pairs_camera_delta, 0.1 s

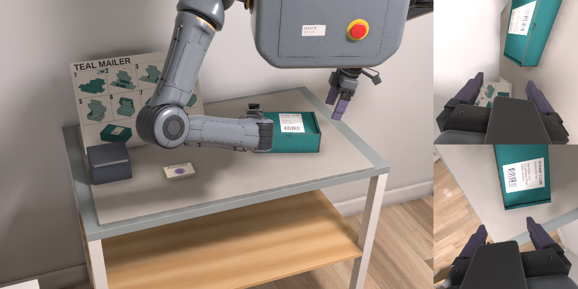R 369 -114 1710, -25 82 52, -2 -54 84, 88. L 109 -66 1656, 1 -14 99, 0 99 14, 94. Base. Camera 1016, 0 -84 -55

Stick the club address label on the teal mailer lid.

R: position x=+33 y=-5 z=-11 rotation rx=+0.2 ry=-0.8 rz=+0.5 grip=+6 | L: position x=+0 y=+0 z=+0 rotation rx=+0.0 ry=-0.1 rz=+0.0 | base forward=+0 left=+0 turn_left=+0.0
